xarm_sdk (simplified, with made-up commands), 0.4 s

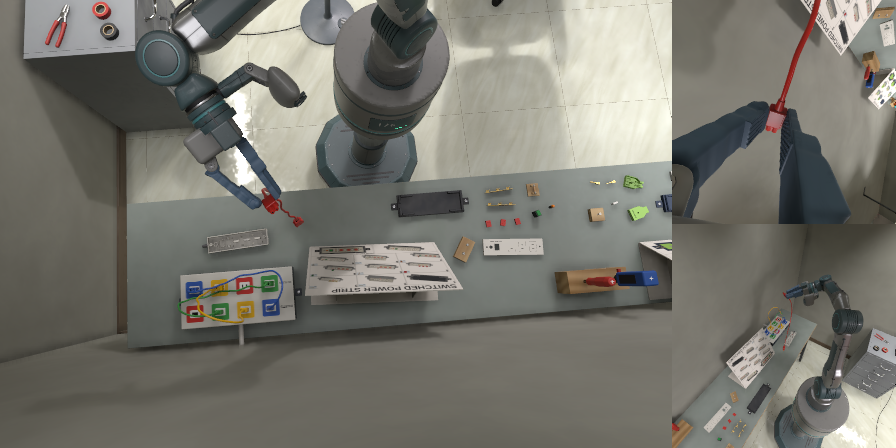R 483 -329 664, 76 47 -44, -52 86 2, 20. Base. Camera 638 -237 1307, -14 2 -99, 10 99 1
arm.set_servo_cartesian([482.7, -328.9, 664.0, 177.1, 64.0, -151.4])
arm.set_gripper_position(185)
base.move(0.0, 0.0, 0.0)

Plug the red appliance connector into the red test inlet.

arm.set_servo_cartesian([483.0, -326.8, 664.5, 177.1, 64.0, -151.4])
arm.set_gripper_position(94)
base.move(-1.7, -16.7, 0.0)
